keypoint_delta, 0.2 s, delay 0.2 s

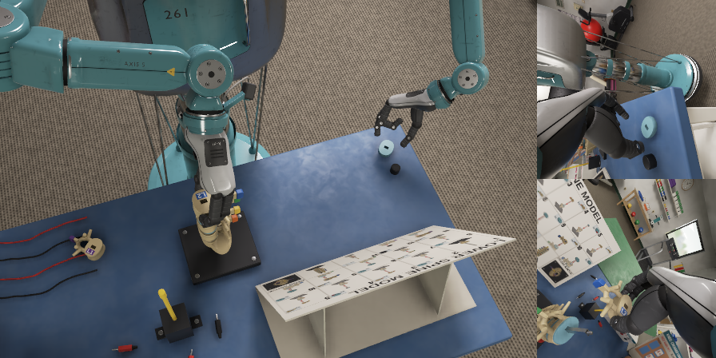R -92 819 411, -32 94 -11, 34 1 -94, 38, tips 17 21 124, 24 74 125, 6 74 125. L 302 1100 725, -25 84 -48, 89 0 -46, 32, tips 15 -14 124, 15 -79 126, 7 -44 74. Base. Camera 1151, 1 87 48, 100 -1 0

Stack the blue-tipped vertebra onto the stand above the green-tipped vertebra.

R506501502503500484492499512t501521495i498489498m500492498 L500500500504499498496499502t500499500i500500500m500500500
